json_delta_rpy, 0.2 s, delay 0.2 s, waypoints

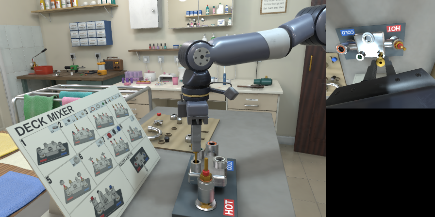R 595 350 147, 0 0 -100, -29 96 0, 25. Base. Camera 473 920 416, 33 -90 -28, -94 -33 -4

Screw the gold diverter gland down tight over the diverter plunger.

{"arm": {"position": {"x": 0.0, "y": 0.0, "z": -24.0}, "grip": 0.00}, "base": {"forward": 0.0, "left": 0.6, "turn_left": 0.0}}
